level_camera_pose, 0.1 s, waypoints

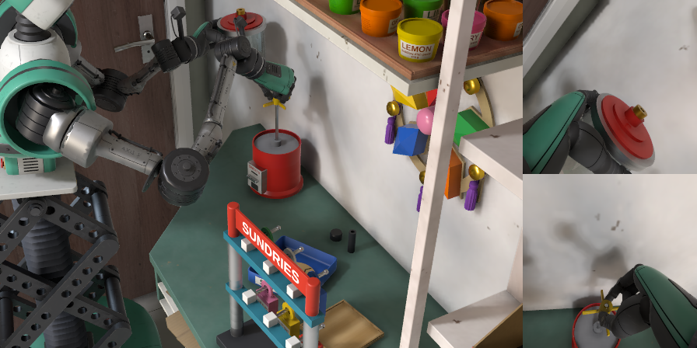R 37 883 1603, -1 91 42, 100 -1 4, 7, tips 15 30 124, 16 60 125, 6 45 62, -10 42 56, -22 42 51. L -55 791 1760, 98 11 19, 19 0 -98, 96, tips 14 15 122, 20 -111 120, 3 -109 125, -13 -109 121, -29 -103 103. Base. Camera 1147, 0 57 82, 100 0 0
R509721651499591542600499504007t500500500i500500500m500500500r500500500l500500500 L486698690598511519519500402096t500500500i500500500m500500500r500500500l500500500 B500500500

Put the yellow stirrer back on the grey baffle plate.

R509736651499591542600499503000t501513496i502488496 L486698690598511519519500402095t500473505i500505502m503514501r501507502l501502502
